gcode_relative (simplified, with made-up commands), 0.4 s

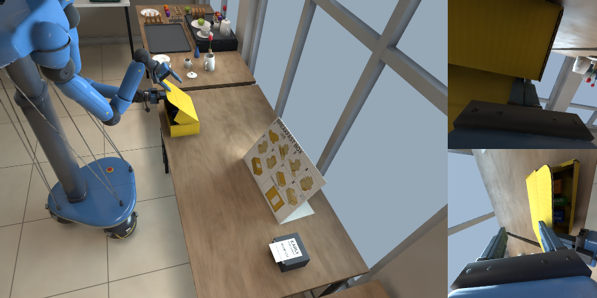R 535 -1 1050, 65 1 -76, -76 -1 -65, 66. L 529 117 890, 99 4 -12, -5 100 -5, 6. Base. Camera 354 -1295 1971, 25 64 -73, 96 -27 9

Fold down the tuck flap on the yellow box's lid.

T1 G91 G1 X-12.6 Y0.0 Z-40.9 A0.0 B7.1 C0.0 S65.6
T2 G91 G1 X0.0 Y0.0 Z0.0 A0.0 B0.0 C0.0 S0.0
